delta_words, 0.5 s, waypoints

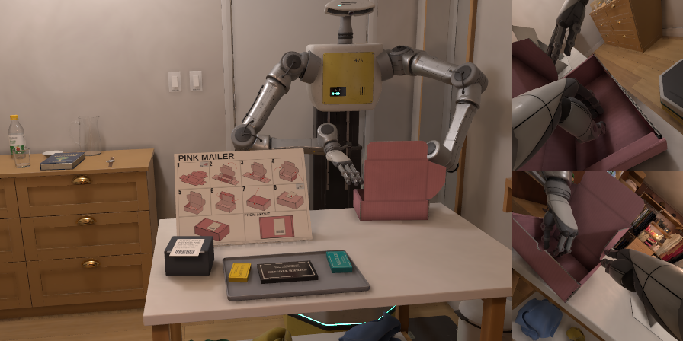R 320 554 1866, 6 97 -25, 24 -26 -94, 38, tips 30 104 101, 31 152 108, 4 166 110, -19 157 105. L 499 616 1805, -1 100 1, 100 1 -2, 16, tips 17 -37 132, 25 -69 134, 6 -70 134, -11 -44 70. Base. Camera 633, -1 25 97, 100 2 0

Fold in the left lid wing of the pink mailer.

R left 78 up 10 away 38 ccw 13 open 1t500500500i498504495r500500500 L right 3 down 11 away 1 tipright 1 open 9t498508502i500499501m500498501r500500499 B500500500
